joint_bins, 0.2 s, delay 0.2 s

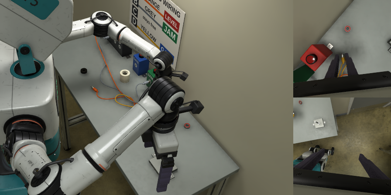R joints 157 55 -126 85 -57 115 -154, 384 -386 1273, 0 0 -100, 0 -100 0, 128. L joints 90 23 -99 72 -92 75 -151, 588 122 920, 13 -5 -99, -35 -94 0, 23. Torso joints 400. Base. Camera 181 -892 2062, 21 67 -71, 97 -22 8

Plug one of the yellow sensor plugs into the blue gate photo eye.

128 128 128 127 128 128 128 255 124 121 128 115 128 125 119 45 128 128 128 128
